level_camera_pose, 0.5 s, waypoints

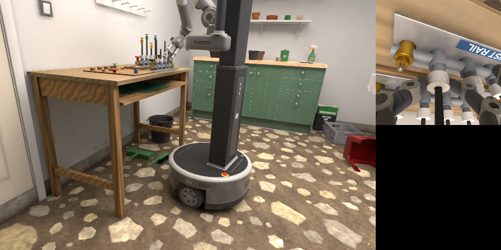R -150 69 1909, -50 87 -3, -3 -5 -100, 31, tips 0 -29 175, 30 95 176, 0 26 178, -30 95 176. Base. Camera 999, 1 32 95, 100 -5 0
R463517727450587497497495400031t500500500i500500500m500500500r500500500 B500500500

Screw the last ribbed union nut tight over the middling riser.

R462517728455587477538495408040t500496500m500503500
